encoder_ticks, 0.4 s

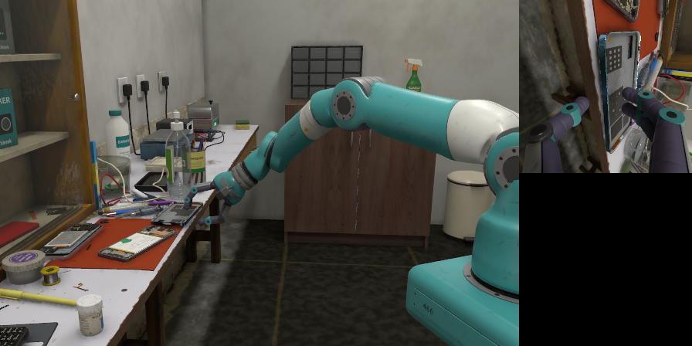R joints 74 74 51 59 44 -108, 365 -586 14, 70 -35 -62, 53 -32 78, 34, tips 0 -25 122, 10 24 123, -10 24 123. Torso joints 435. Camera 592 433 369, -34 -91 -25, -94 35 -1
2889,2887,2631,2724,2547,814,34,0,-25,122,10,24,123,-10,24,123,435

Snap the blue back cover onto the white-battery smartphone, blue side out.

2898,2905,2671,2857,2545,668,34,0,-26,122,10,24,123,-10,24,123,435
